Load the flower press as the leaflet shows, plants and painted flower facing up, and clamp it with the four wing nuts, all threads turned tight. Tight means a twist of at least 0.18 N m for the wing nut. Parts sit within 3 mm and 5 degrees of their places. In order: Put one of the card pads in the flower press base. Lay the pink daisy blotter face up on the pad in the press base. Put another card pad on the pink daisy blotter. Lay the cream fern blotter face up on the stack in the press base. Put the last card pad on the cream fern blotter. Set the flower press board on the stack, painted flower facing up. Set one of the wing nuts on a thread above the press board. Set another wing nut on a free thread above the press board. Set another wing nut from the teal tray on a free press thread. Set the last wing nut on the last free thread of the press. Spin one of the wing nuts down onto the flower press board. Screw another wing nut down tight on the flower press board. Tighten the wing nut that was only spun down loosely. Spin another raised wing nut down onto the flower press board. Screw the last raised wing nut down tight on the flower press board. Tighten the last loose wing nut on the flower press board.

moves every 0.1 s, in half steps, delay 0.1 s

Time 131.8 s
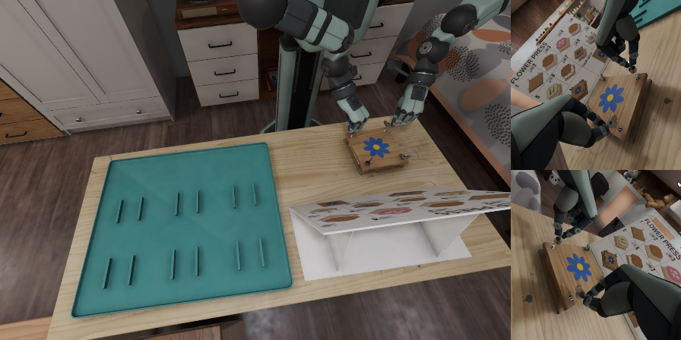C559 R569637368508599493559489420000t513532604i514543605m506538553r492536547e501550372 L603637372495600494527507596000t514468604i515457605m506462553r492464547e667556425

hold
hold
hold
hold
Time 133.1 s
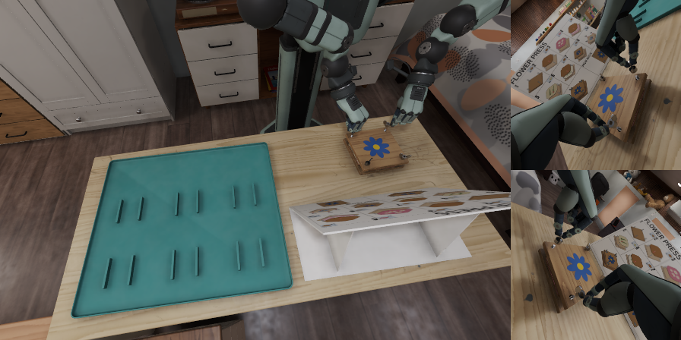C559 R569637368508599493559489420000t513532604i514542605m506538553r492536547e501550372 L603637372495600494527507596000t514468604i515457605m506462553r492464547e667556424

R503514500 L503512500499500498500
R504514499503500500500 L503512500
R502508499503500500500 L501508502
R498506501 L500506503
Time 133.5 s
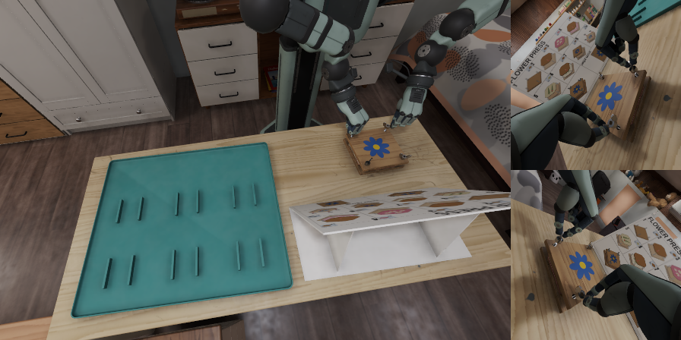C559 R570639368508600494559491420000t513532604i514542605m506538553r492536547e502552371 L604639372496600494527507596000t514468604i515457605m506462553r492464547e667557424

R500506503 L498506501
R500506503 L498506501
R498506501 L498506501
R498506501 L498506501
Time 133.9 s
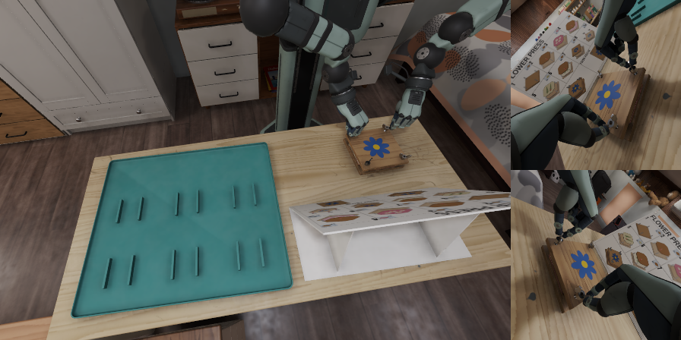C559 R570641368507600495559492420000t513532604i514542605m506538553r492536547e502553371 L604641372496600494527507596000t514468604i515457605m506462553r492464547e667558423

R498506501 L498506501
hold
hold
hold
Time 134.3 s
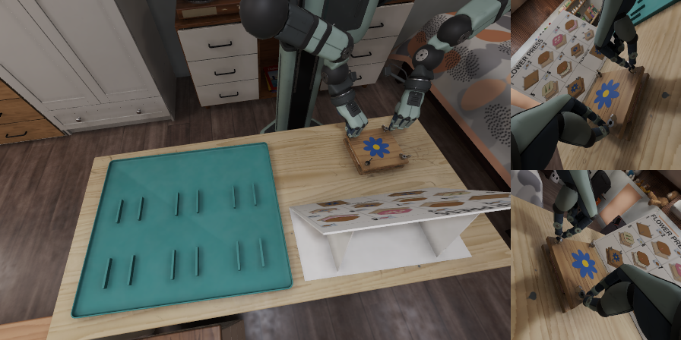C559 R570642367508600495559491420000t513532604i514542605m506538553r492536547e502554370 L603642372496600493527508596000t514468604i515457605m506462553r492464547e667559423

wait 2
Rt501505498i501495498 L500500503t500495498i500505498
R500500503t501500500i500499500 L500498503t499500500i500501500
R500498503t500499500i500501500 Lt500501500i500499500
R498496504 L500496500
R498490501t500499500i500501499 L500488500t500501500i500499499
R498480501501500502500t500499500i500502500 L498480501502498499500t500501500
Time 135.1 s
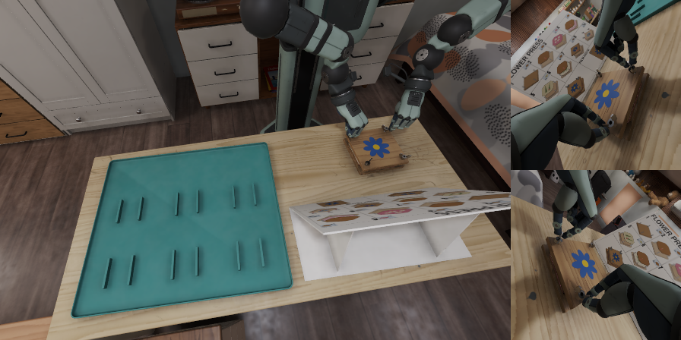C559 R570642367507600495559491420000t513530605i514543606m506538553r492536547e502553370 L604642372496600494527507596000t514469604i515456605m506462553r492464547e667559423

R500468503506500508500t500495499i499509500 L497468502506500495500t500505500i500495500
R502462503511500514500t500491499i498518499m500499504r500499504e506468513 L496464501511500491500t500508500i499490501m500501504r500501504
R501474502t500493500i498515500m500498506r500498505 L498476501509498493500t499506500i498491501m500502506r500502505
R500490500502500503500t500497501i499507500m500499507r500498506 Li498493500m500502506r500502506
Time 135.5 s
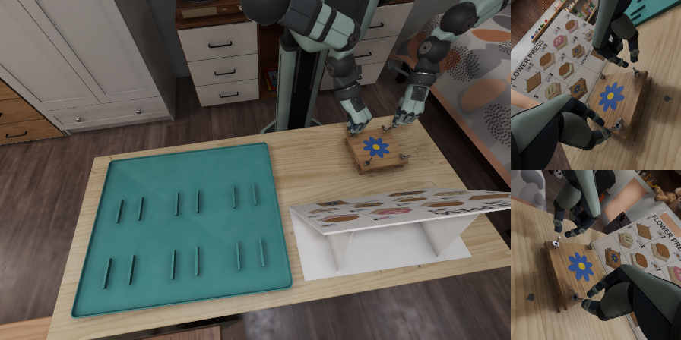C559 R570636368501600499559499419004t512526604i514549606m506538553r492536547e503548373 L604636372499600498527502596004t514474604i515451605m506462554r492464548e664552423

Rm500500504r500499505 Lm500500505r500501504
Rt500501500m500501504 L500498500m500500502r500501503
Rm500500502r500500502 Lm500500502r500500502
Lt512497501i500492501m499501505r500500502
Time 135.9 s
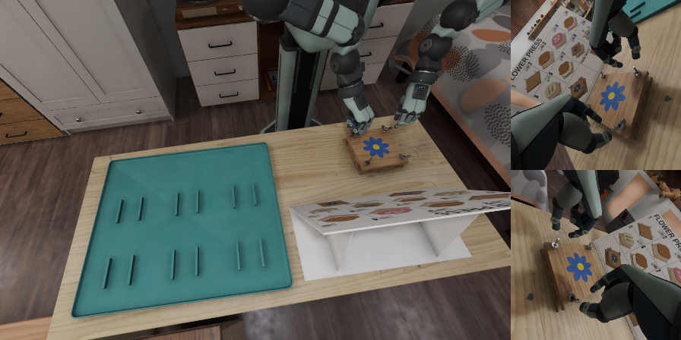C559 R570635367500600501559501419011t512523605i513556606m506536560r492534554e503547373 L604635372500600500526500597010t513477604i513445605m506464560r492466554e663550422

Rm499500501r500500501 Lt532480494i500471498m498491528r500500515
Lt542464481i504448487m496455544r497478541
Lt531452467i505448480m497417527r494435540
Lt505451462i507465481m500416498r494417515
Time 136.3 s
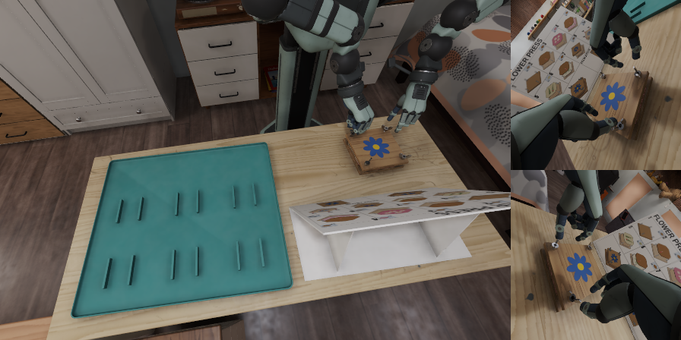C559 R570635367500600501559500419010t512523604i513556606m505536562r492534555e503547373 L604635372500600500526500597013t542462600i513418604m504457589r491466572e663550422

Lt491465472i507486489r497434491
Lt492483485i505495495m502488492
Lt495497498i500506506m500505504
Lt498512508i493531519m499538517r500515509
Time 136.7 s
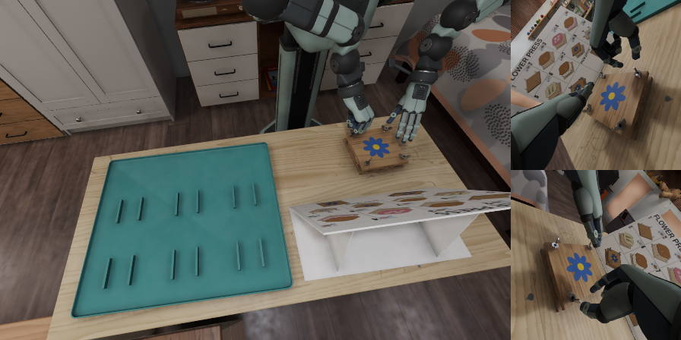C559 R570635367500600501559500419010t512523604i513556606m505536562r492534555e503547373 L604635372500600500526500596022t550414562i522383585m504375589r486384588e663550422

Lt491524512i492559522m500573500r503559511
Lt482535508i495566513m502577470r505580483
Lt473537498i500550501m502550461r505564461
Lt479526495i501525497r503529459
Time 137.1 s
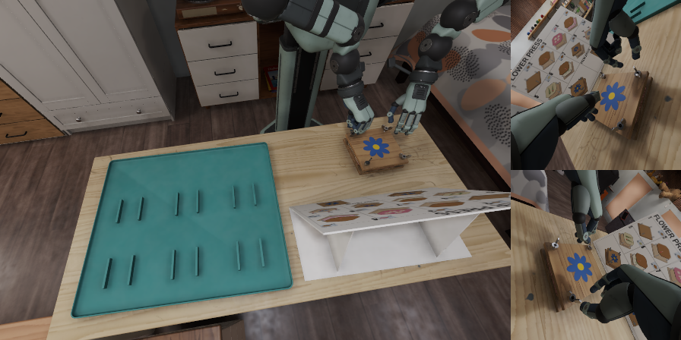C559 R570635367500600501559500419010t512523604i513556606m505536562r492534555e503547373 L604635372500600500526500597000t540434573i514434608m503447595r489438598e663550422

Lt487516496i500508498
Lt494507499i500504499m500501494r501501493
Lt497503499i500503499r500500497
Rt512504500i500509501m500500504r500500501 Lt498501499i500502499
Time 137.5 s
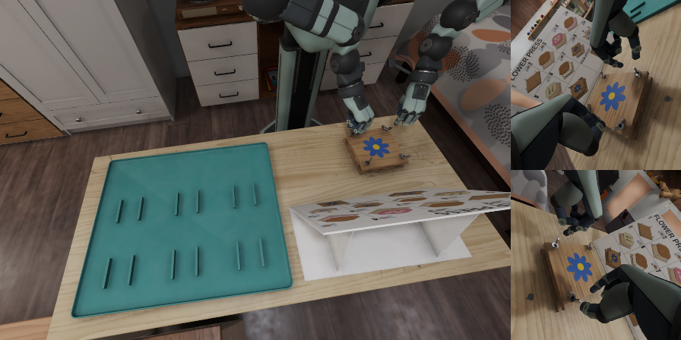C559 R570635367500600501559500419010t512523604i513556606m505536562r492534555e503547373 L604635372500600500526500597000t520461569i514458605m505463566r492467557e663550422

Rt532519494i499532497m499509527r500499513 Lt499501499
Rt542535481i505551486m498545543r497521540
Rt532547468i506552477m498582526r494564540
Rt506550462i509534480m500584497r494583516
